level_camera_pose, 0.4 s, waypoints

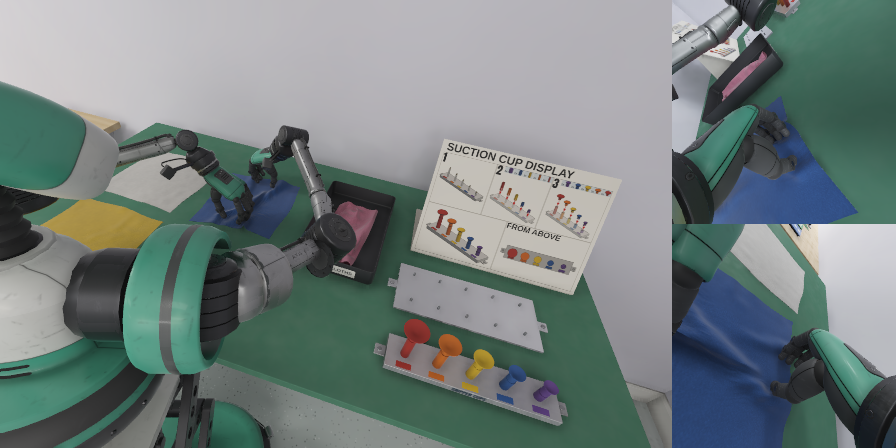R -155 603 844, 5 99 15, -90 -1 43, 36, tips 15 21 125, 21 72 126, 4 72 125, -13 73 121, -28 75 110. L -217 604 666, 1 100 0, -95 1 31, 33, tips 15 -23 124, 21 -71 125, 4 -73 125, -12 -72 121, -28 -75 109. Base. Camera 619, 8 67 74, 99 -11 0
R461651461505599515410499543036t500500500i500500500m500500500r500500500l500500500 L446651417501600500405501531033t500500500i500500500m500500500r500500500l500500500 B500500500

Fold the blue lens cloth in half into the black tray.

R462652461506599514410500543030t500504499i500497499m500495500r500496500l500496500 L446652417500600500405500531026t500496500i500505500m500507500r500504500l500505500
